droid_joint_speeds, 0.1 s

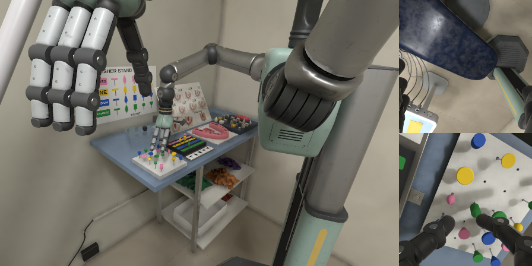R joints 101 33 -113 103 -66 8 65, 510 -137 85, -3 10 -99, -8 99 11, 23, tips 0 -21 145, 23 103 129, 0 20 147, -23 102 129. L joints 16 147 -3 112 -83 57 -165, 320 461 457, 0 0 -100, 0 -100 0, 126, tips 0 76 145, 23 -74 147, 0 -74 147, -23 -74 147. Torso joints 773. Base. Camera 164 676 520, 21 -90 -39, -97 -25 7

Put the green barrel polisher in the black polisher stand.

[-0.04, -0.12, 0.04, -0.05, -0.01, -0.02, 0.08, 0.81, 0.000, 0.000, 0.000, 0.000, 0.000, 0.000, 0.000, 0.000, 0.000, 0.000, 0.000, 0.000, 0.00, 0.00, 0.00, 0.00, 0.00, 0.00, 0.00, 0.00, 0.000, 0.000, 0.000, 0.000, 0.000, 0.000, 0.000, 0.000, 0.000, 0.000, 0.000, 0.000, 0.000, 0.000, 0.000, 0.00]
